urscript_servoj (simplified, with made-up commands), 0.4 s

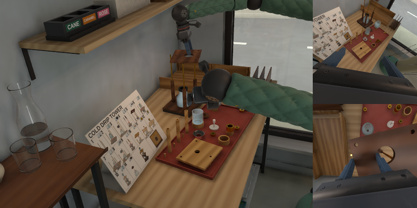R joints 99 35 -96 77 -74 99 44, 894 -210 361, -21 0 -98, 3 100 0, 61. L joints 92 77 -84 95 134 -72 -63, 760 486 431, 17 -75 -64, -97 -22 0, 110. Torso joints 761. Camera 710 1385 927, 21 -85 -49, -98 -20 -9
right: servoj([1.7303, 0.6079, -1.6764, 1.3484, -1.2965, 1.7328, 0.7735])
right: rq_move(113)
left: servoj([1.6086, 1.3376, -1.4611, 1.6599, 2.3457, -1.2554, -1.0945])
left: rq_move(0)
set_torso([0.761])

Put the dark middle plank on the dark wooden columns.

right: servoj([1.7383, 0.6302, -1.6972, 1.2753, -1.2664, 1.6984, 0.9510])
right: rq_move(157)
